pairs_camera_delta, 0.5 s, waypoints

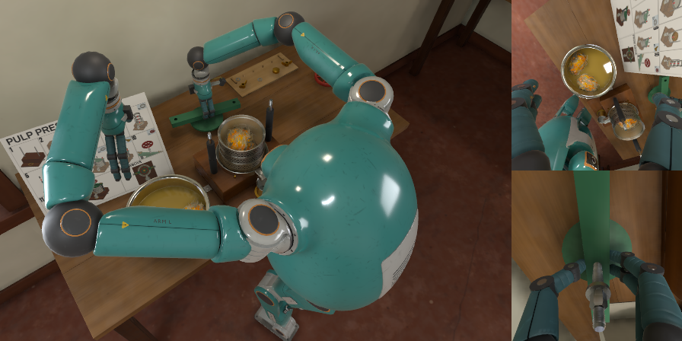R -184 -220 1375, -2 56 83, 40 76 -51, 28, tips 0 -22 145, 12 23 147, -12 23 146. L -312 -57 908, -2 56 83, -11 -82 55, 126, tips 0 88 137, 12 -87 139, -12 -87 139. Base. Camera 1104, 2 -56 -83

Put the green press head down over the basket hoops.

R: position x=+77 y=-62 z=-185 rotation rx=+0.3 ry=-4.8 rz=-6.9 grip=-15 thumb thumb_x=+0 thumb_y=+27 thumb_z=-13 index index_x=+0 index_y=-24 index_z=-9 middle middle_x=+0 middle_y=-22 middle_z=-8 | L: position x=+1 y=+1 z=+0 thumb thumb_x=+0 thumb_y=-1 thumb_z=+1 index index_x=+0 index_y=+1 index_z=+0 middle middle_x=+0 middle_y=+1 middle_z=+0 | base forward=+0 left=+0 turn_left=+0.0
